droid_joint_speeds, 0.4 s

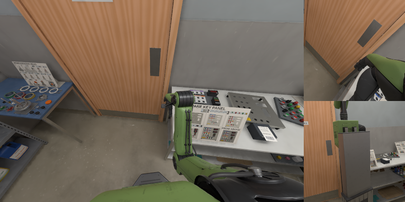R joints 17 -1 127 -107 -2, 493 -148 313, 1 0 -100, 100 3 1, 96, tips 15 -12 123, 23 106 124, 6 106 125, -10 40 66. Torso joints 928. Base. Camera 127 -9 820, 64 -7 -76, -10 -99 0

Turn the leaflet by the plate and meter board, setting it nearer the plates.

[0.00, 0.00, 0.00, 0.00, 0.00, 0.00, 0.000, 0.000, 0.000, 0.000, 0.000, 0.000, 0.000, 0.000, 0.000, 0.000, 0.000, 0.000, 0.000, 0.000, 0.000, -0.408]
